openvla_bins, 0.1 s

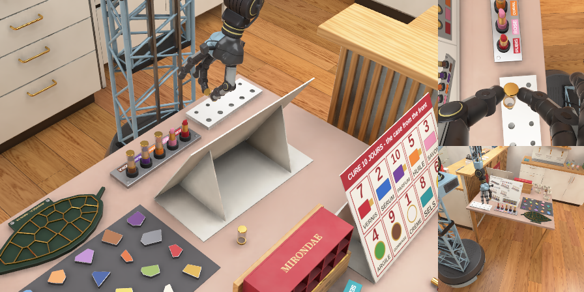R -24 -161 1660, -32 81 49, -64 -57 51, 17, tips 0 -21 175, 30 95 176, 0 19 178, -30 96 176. Base. Camera 1982, 2 -74 -68

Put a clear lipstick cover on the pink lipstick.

117 134 118 114 114 134 4 128 128 128 128 128 128 128 128 128 128 128 128 128 128 128
